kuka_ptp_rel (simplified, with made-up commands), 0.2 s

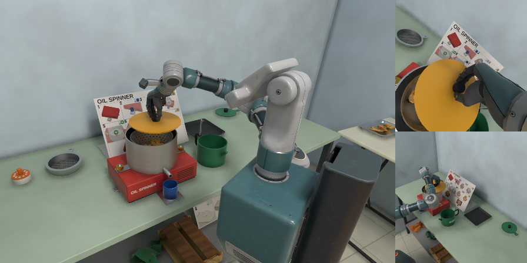R joints 106 46 -82 98 69 -94 65, 598 -176 1045, 0 0 -100, 96 -29 0, 24, tips 14 27 124, 24 66 125, 7 66 125, -10 43 56, -22 42 51. Torso joints 564. Base. Camera -97 503 1488, 52 -72 -46, -79 -60 6

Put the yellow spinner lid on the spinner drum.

GRIP(9.8)
